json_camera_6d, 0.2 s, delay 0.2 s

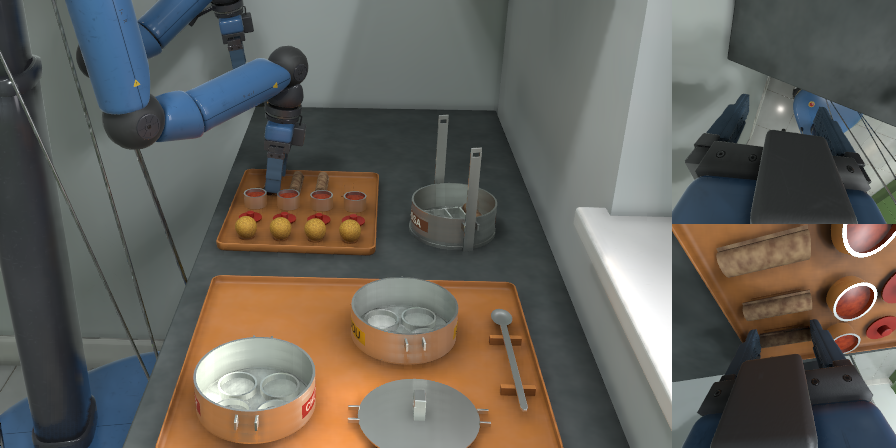R -117 -90 1605, -13 88 46, -7 45 -89, 71. L -216 -356 1860, 13 83 55, 14 53 -84, 94. Base. Camera 1494, 0 -89 -45
{"right": {"position": [-0.117, -0.090, 1.605], "rotation": [0.989, 0.148, -0.003, -0.071, 0.451, -0.889], "gripper": 0.071}, "left": {"position": [-0.216, -0.356, 1.860], "rotation": [0.982, -0.182, 0.046, 0.138, 0.530, -0.837], "gripper": 0.094}, "base": [0.000, 0.000, 0.000]}

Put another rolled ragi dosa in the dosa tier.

{"right": {"position": [-0.117, -0.094, 1.603], "rotation": [0.989, 0.147, -0.004, -0.071, 0.452, -0.889], "gripper": 0.068}, "left": {"position": [-0.216, -0.356, 1.860], "rotation": [0.982, -0.182, 0.046, 0.138, 0.530, -0.837], "gripper": 0.094}, "base": [0.000, 0.000, 0.000]}
